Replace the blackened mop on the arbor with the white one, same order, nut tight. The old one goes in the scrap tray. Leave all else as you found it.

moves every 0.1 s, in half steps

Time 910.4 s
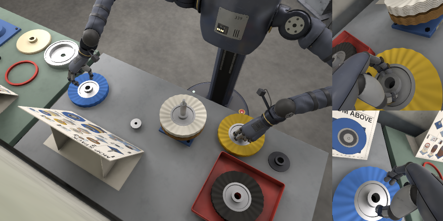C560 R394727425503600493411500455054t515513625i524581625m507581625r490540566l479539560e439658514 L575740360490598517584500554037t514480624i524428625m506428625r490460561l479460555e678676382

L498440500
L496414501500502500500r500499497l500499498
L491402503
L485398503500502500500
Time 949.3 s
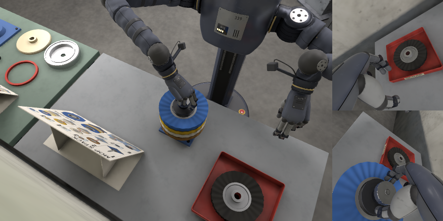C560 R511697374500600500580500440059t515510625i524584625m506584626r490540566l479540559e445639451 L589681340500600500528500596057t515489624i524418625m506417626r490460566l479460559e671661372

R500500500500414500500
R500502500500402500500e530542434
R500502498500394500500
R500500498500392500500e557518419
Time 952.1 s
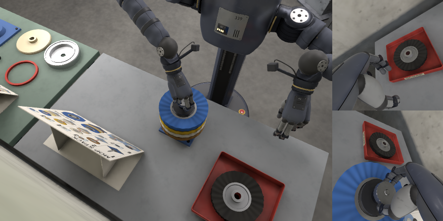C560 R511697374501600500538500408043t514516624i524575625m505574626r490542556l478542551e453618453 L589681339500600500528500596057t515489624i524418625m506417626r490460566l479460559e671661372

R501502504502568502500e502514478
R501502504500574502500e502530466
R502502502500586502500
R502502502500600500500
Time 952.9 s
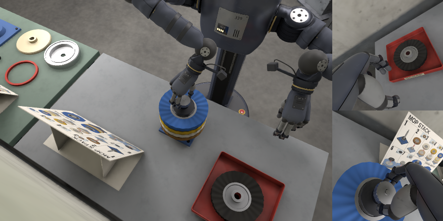C560 R511697374501600499422500437043t514516625i524575625m506574626r490542556l478542551e471617431 L589681340500600500528500596057t515489624i524418625m506417626r490460566l479460559e671661372

R502502500502608502500e569510443
R502502500502608502500t508535490r500501500e567508453
R502502502502582500500
R502500502500538500500t516535490m499479492
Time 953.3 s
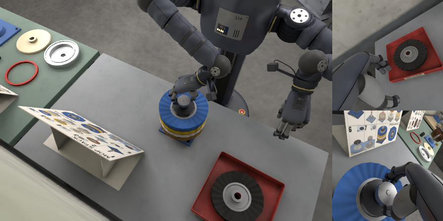C560 R511697374500600500401500510042t504518623i526573625m507576626r490543556l478542551e484619422 L589682339500600500528500596057t515489624i524418625m506417626r490460566l479460559e671662372

Rt522534491m498477492
hold
R502500502t523535490i494482496m500479493
R502500500502510500500t523535489m500480493
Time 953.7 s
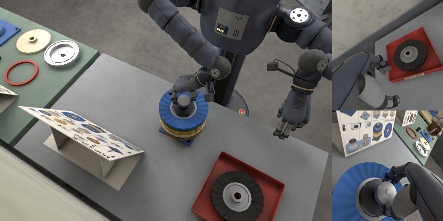C560 R511697374500600500402500518041t505518623i527573625m505574626r490543556l478542551e484619422 L589681340500600500528500596057t515489624i524418625m506417626r490460566l479460559e671661372

R502498500500520500500
R502498502500520500500
hold
Rt516535489i495480494
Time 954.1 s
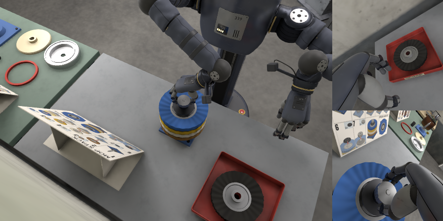C560 R511697374500600500404500527043t513517624i524575626m505575626r490543556l478542551e485620421 L589681339500600500528500596057t515489624i524418625m506417626r490460566l479460559e671662372

hold
hold
R500498498500510500500
R500498498500520500500
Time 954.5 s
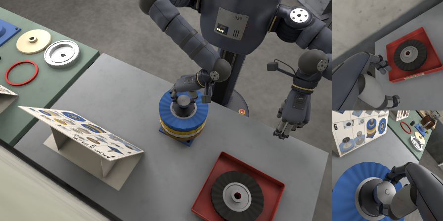C560 R511697375500600500404500528043t514517624i525575625m505574626r490543556l478542551e485620421 L589681340500600500528500596057t515489624i524418625m506417626r490460566l479460559e671661372

R500498498500520500500
hold
hold
Rt512526494i497486497m500486496
Rt504508499i499496499m500496499
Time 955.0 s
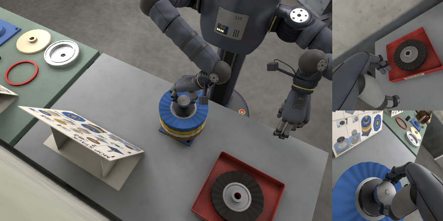C560 R511697375500600500406500535043t512517624i525574625m506574626r490543556l478542551e486621420 L589681340500600500528500596057t515489624i524418625m506417626r490460566l479460559e671661372

R500498498500506500500t500499500i500501500m500501500
Rt501498500i500502500m500502500
Rt501497500i500503500m500503500
Rt501496500i500504500m500503500
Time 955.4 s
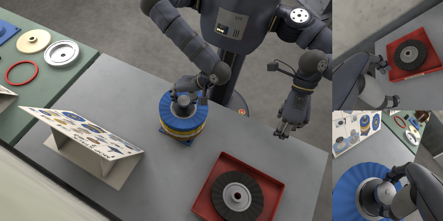C560 R511697374500600500407500537050t512513624i525578625m506578626r490543556l478542551e486621420 L589681340500600500528500596057t515489624i524418625m506417626r490460566l479460559e671661372

Rt502492500i499510500m500510499r500500503l500500503
Rt502494500i499507500m500507499r500498506l501498505
Rt502498500r500499504l500499503
Rr500498505l500498504
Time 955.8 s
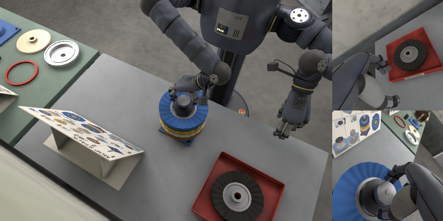C560 R511697374500600500407500537063t514508624i524585625m506585625r490542561l478540555e486621420 L589681340500600500528500596057t515489624i524418625m506417626r490460566l479460559e671661372

R500500502500490500500t501496500i500504500m500505500r500498504l500498503
R500500502498450500500t501490500i500510500m500511500e487480516
R500496500498420500500t500496500i500504500m500504500r500500502l501500502
R500482502500440500500t500492500i500508500m500508500
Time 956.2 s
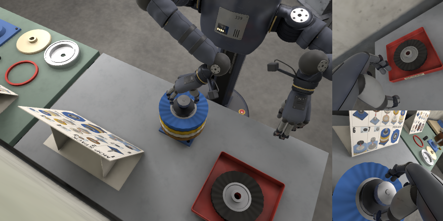C560 R511697374500600500400500499076t515501624i524592625m506593625r490540565l479539559e483618423 L589681340500600500528500596057t515489624i524418625m506417626r490460566l479460559e672661372

R497464504500470500500t500487499i499511500m500513500
R488444508500476500500
R474432518500470500500i500506499
R451442536500466500500i500503499e441466579
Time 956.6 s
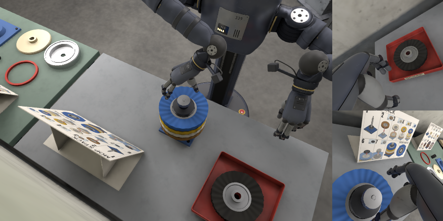C560 R507684377500600500403500477096t515488623i524604625m506606625r490540566l479539559e476612432 L589682339500600500528500596057t515489624i524418625m506417626r490460566l479460559e672661372

R430460553500466500500e426478595
R417474558500466500500e417494603
R415480558500468500500e415508611
R419484559500470500500e425520615
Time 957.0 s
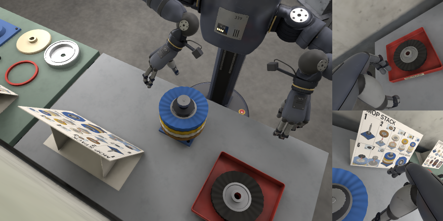C560 R489678389500600500412500453096t515488623i524606624m506606625r490540566l479539559e458610454 L589681340500600500528500596057t515489624i524418625m506417626r490460566l479460559e672661372

R427486554502472500500
R446490541502480500500
R465494524500488500500
R484496509
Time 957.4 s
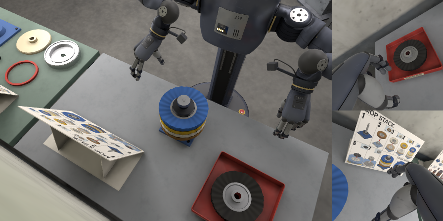C560 R478676397501600500419500441096t515488623i524606624m506606625r490540566l479539559e447616473 L589681340500600500528500596057t515489624i524418625m506417626r490460566l479460559e672661372

hold
hold
hold
R500500500500498500500
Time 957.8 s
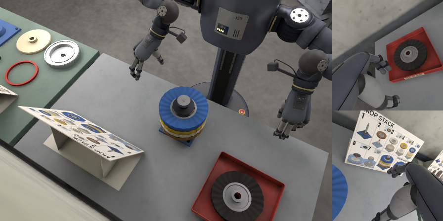C560 R478676397500600500419500441096t515488623i524606624m506606625r490540566l479539559e447616474 L589681340500600500528500596057t515489624i524418625m506417626r490460566l479460559e672661372

hold
hold
R500500500
hold
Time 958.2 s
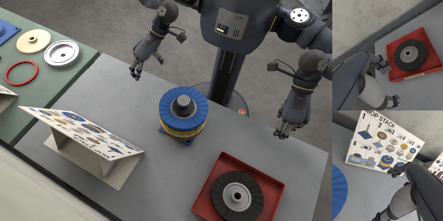C560 R478676397500600500419500441096t515488623i524606624m506606625r490540566l479539559e447616474 L589681340500600500528500596057t515489624i524418625m506417626r490460566l479460559e672661372

hold
hold
hold
hold
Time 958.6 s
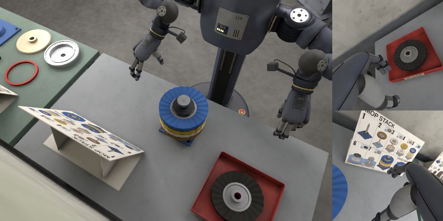C560 R478676397500600500419500441096t515488623i524606624m506606625r490540566l479539559e447616474 L589681340500600500528500596057t515489624i524418625m506417626r490460566l479460559e671661372

done
